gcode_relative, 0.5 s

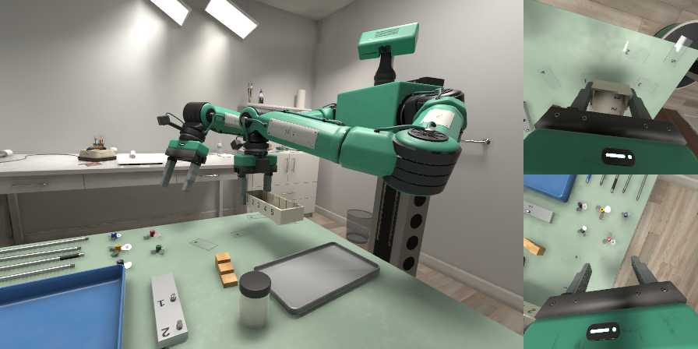R 811 117 936, 32 29 -90, 66 -75 -1, 76. L 604 166 904, -1 3 -100, -97 -24 0, 64. Camera 788 765 1091, -31 -93 -19, -95 31 5

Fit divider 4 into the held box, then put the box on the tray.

T1 G91 G1 X-21.3 Y36.2 Z-21.2
T2 G91 G1 X-7.5 Y57.0 Z12.6 A6.3 B1.9 C30.6 S53.7
